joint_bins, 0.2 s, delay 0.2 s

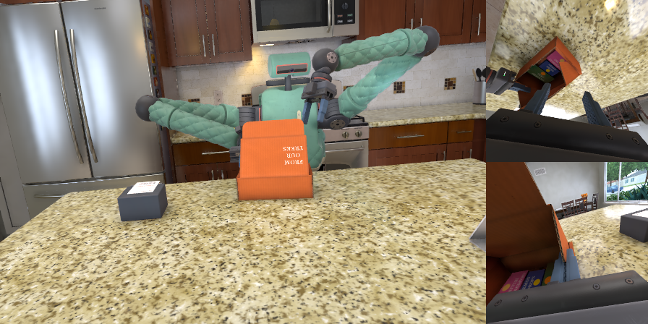R joints 112 47 -118 127 7 -73 107, 814 -164 1012, 99 1 -13, 1 -100 0, 2. L joints 136 36 -119 108 -71 57 14, 778 75 1144, 41 -26 -87, 74 65 16, 62. Torso joints 517. Base. Camera 1951 -3 1307, -96 -14 -24, -12 99 -8

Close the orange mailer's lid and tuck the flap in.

128 128 128 128 128 128 128 0 115 102 137 94 145 166 84 172 128 128 128 128
